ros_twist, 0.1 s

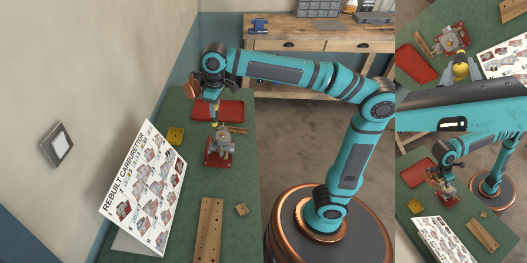R 615 121 285, 0 0 -100, -2 100 0, 31. Camera 338 846 871, 33 -67 -66, -91 -41 -4

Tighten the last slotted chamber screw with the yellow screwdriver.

twist: {linear: {x: -0.004, y: -0.007, z: 0.000}, angular: {x: -0.02, y: 0.00, z: -2.02}}
gripper: {position: 0.022}
